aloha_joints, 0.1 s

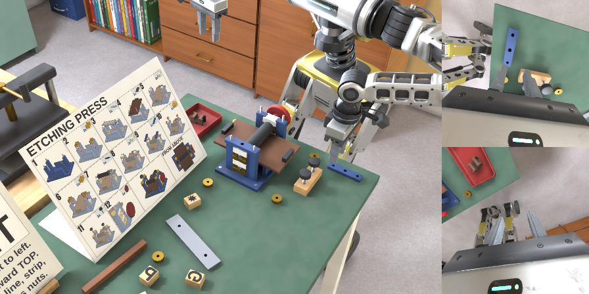R joints 132 66 -115 133 -68 89 -117, 304 -235 1042, 0 1 -100, 0 -100 -1, 48. L joints 107 74 -117 136 -95 79 -15, 302 265 914, 1 -1 -100, 97 25 0, 34. Torso joints 406. Base. Camera 1111 743 1761, -48 -55 -68, -75 66 0
[1.864, 1.291, -2.048, 2.369, -1.657, 1.370, -0.254, 0.31, 2.311, 1.145, -2.014, 2.321, -1.192, 1.550, -2.035, 0.44, 0.406, 0.000, 0.000, 0.000]

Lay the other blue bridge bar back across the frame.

[1.799, 1.384, -2.100, 2.410, -1.772, 1.338, -0.292, 0.31, 2.311, 1.144, -2.015, 2.320, -1.194, 1.550, -2.035, 0.44, 0.406, 0.000, 0.000, 0.000]
